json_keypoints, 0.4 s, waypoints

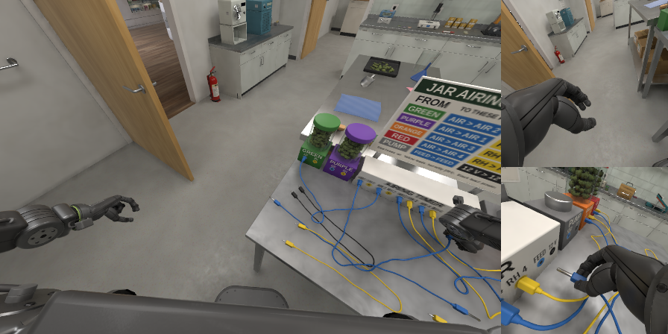R 366 -679 52, 33 -18 -93, -49 -87 -1, 8, tips 13 29 105, 20 50 105, 8 50 105, -9 36 47, -19 36 43. L 332 401 141, 3 -37 -93, -100 -8 0, 21, tips 12 -22 105, 20 -56 105, 6 -56 105, -8 -33 56, -18 -33 50. Base. Head 4 50. Camera 129 4 651, 64 4 -77, 7 -100 0
{"right": {"points": [326.3, -657.6, 163.4, 372.7, -666.6, 52.3, 358.9, -691.1, 52.0], "thumb": [13.4, 29.1, 104.6], "index": [20.3, 49.7, 105.1], "middle": [8.0, 49.9, 104.5], "ring": [-8.6, 36.2, 47.0], "little": [-18.5, 35.6, 42.9]}, "left": {"points": [328.4, 445.6, 251.9, 311.5, 399.2, 140.5, 352.6, 402.7, 140.5], "thumb": [12.3, -22.3, 104.5], "index": [19.5, -55.6, 105.0], "middle": [5.5, -56.5, 105.4], "ring": [-8.1, -33.4, 55.6], "little": [-17.9, -32.9, 49.9]}, "base": [0.0, 0.0, 0.000], "head": [0.068, 0.873]}

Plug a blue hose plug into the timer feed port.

{"right": {"points": [336.6, -662.0, 157.2, 381.1, -675.4, 46.2, 371.2, -692.8, 46.1], "thumb": [16.9, 53.6, 93.6], "index": [17.8, 37.7, 100.1], "middle": [4.7, 37.8, 98.1], "ring": [-8.7, 36.4, 46.8], "little": [-18.1, 35.1, 43.0]}, "left": {"points": [327.9, 446.6, 251.3, 311.1, 399.8, 140.2, 352.0, 403.7, 140.0], "thumb": [12.0, -22.3, 104.7], "index": [19.6, -56.4, 105.1], "middle": [5.5, -57.2, 105.4], "ring": [-8.2, -33.3, 55.6], "little": [-17.4, -33.0, 49.2]}, "base": [0.1, 0.0, 0.001]}
